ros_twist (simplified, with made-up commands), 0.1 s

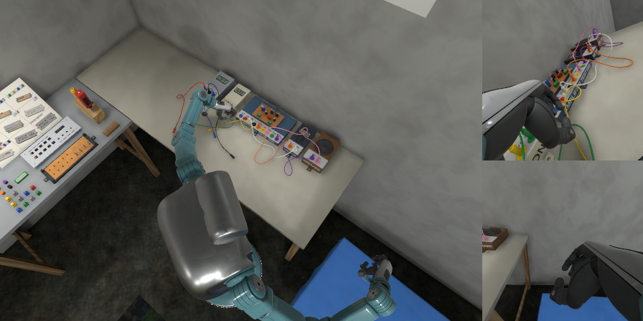R 521 -349 261, -1 50 -86, 100 2 0, 9, tips 17 30 107, 18 64 108, 6 43 74. L 369 625 74, 8 -24 -97, -96 23 -13, 9, tips 18 -30 107, 18 -64 108, 6 -43 74. Base. Camera 36 -300 1527, 17 41 -90, 89 -45 -3

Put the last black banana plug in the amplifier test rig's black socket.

right_twist: {linear: {x: 0.000, y: 0.000, z: 0.000}, angular: {x: 0.00, y: 0.00, z: 0.00}}
right_gripper: {position: 0.009}
right_thumb: {thumb_x: 0.000, thumb_y: 0.000, thumb_z: 0.000}
right_index: {index_x: 0.000, index_y: 0.000, index_z: 0.000}
right_middle: {middle_x: 0.000, middle_y: 0.000, middle_z: 0.000}
left_twist: {linear: {x: -0.156, y: -0.003, z: -0.033}, angular: {x: -0.49, y: 0.26, z: 0.33}}
left_gripper: {position: 0.009}
left_thumb: {thumb_x: 0.000, thumb_y: 0.000, thumb_z: 0.000}
left_index: {index_x: 0.000, index_y: 0.000, index_z: 0.000}
left_middle: {middle_x: 0.000, middle_y: 0.000, middle_z: 0.000}
cmd_vel: {linear: {x: 0.000, y: 0.000}, angular: {z: 0.00}}
